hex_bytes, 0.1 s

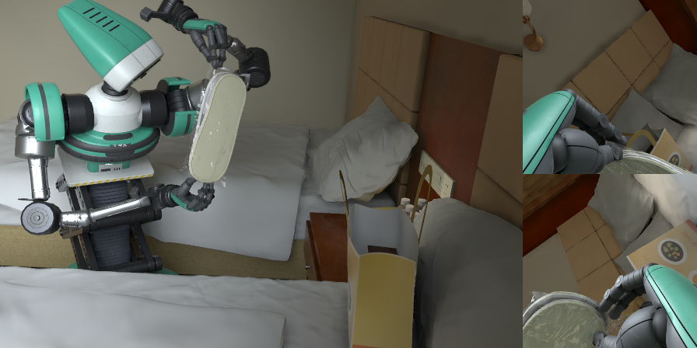R -122 485 1280, 56 -80 -23, 45 52 -73, 21, tips 15 29 124, 23 65 125, 6 65 125, -10 40 66, -22 39 60. L -102 182 1306, 39 87 -32, -67 50 55, 0, tips 15 -43 125, 26 -51 126, 6 -49 125, -10 -43 56, -22 -42 51. Camera 819, 2 34 94, 100 -5 0

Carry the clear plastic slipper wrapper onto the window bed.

80B823814800800800C89800800800800800800800800800800800800800800800800800800800800800FFB800800800800800800800800800800800800800800800
